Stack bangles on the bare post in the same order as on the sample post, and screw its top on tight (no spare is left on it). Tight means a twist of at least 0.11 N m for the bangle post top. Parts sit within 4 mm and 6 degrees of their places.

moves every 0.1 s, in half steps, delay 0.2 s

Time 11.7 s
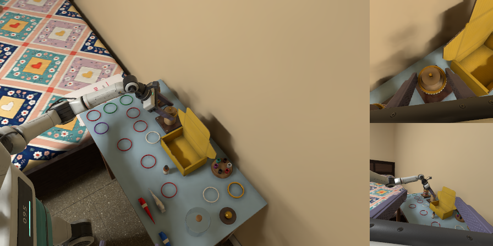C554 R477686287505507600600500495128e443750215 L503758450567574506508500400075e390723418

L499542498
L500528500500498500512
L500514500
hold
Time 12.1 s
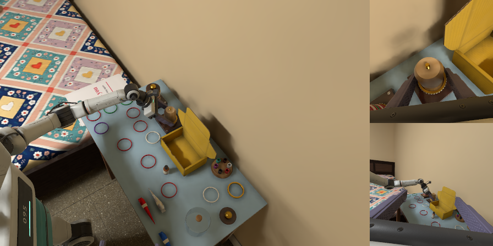C554 R477686287505507600600500495128e443750215 L503769449567574505508500400075e389727416

hold
hold
hold
L483494499
L465490496
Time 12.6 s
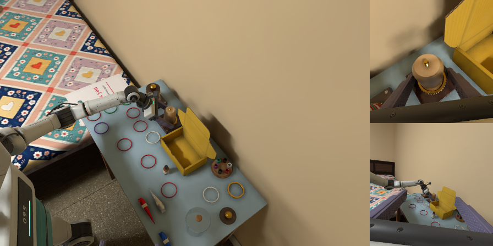C554 R477686287505507600600500495128e443750215 L503771449567574506509500400087e389728415

L442486494
L423482490
L409488484501502497500e394496519
L406496479500502496497e385488513
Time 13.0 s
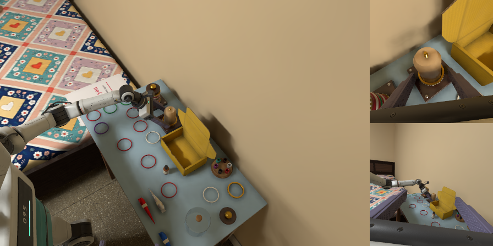C554 R477686287505507600600500495128e443750215 L495769449567574506510500400087e381728418

L410502477500500496500e389474511
L419502476500500496500
L440504479
L461502487
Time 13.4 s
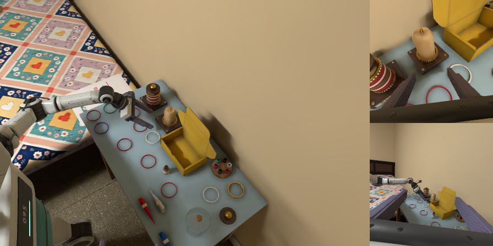C554 R477686287504507600600500496128e443750215 L475768445569572507510501400084e356725422

L480502494
hold
hold
hold
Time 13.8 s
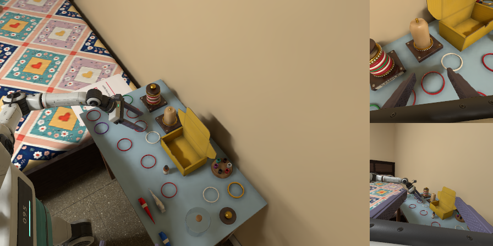C554 R477686287505507600600500495128e443750215 L466768441570572507509500400084e345719422

L500518500
L503532501
L503534501
L502526499
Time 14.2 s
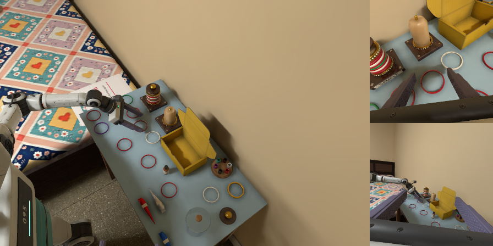C554 R477686287505507600600500495128e443750215 L466771441569572506509500400084e345719422

L500514500502500499500
hold
hold
L500500500500500500484
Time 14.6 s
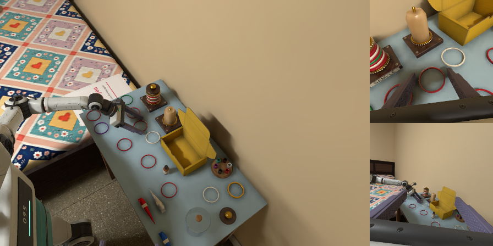C554 R477686287505507600600500495128e443750215 L466775441570571507509501400084e346722421

hold
hold
hold
hold
hold
